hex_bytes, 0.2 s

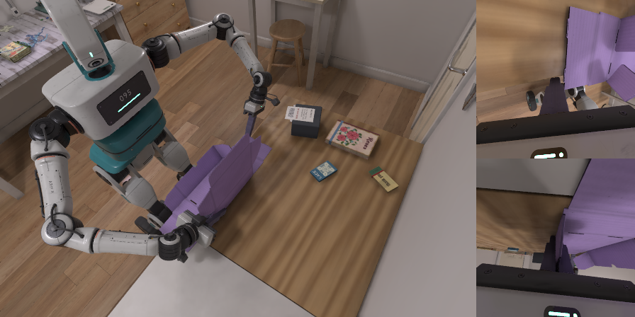R -152 929 447, 47 57 68, -80 -5 59, 3. L -55 964 816, -30 86 -40, -37 -50 -79, 0. Base. Camera 1728, -8 81 59, 100 10 0

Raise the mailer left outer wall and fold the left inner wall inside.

800800800800800800FFF7D88DA71A7CF807730BFF800800800
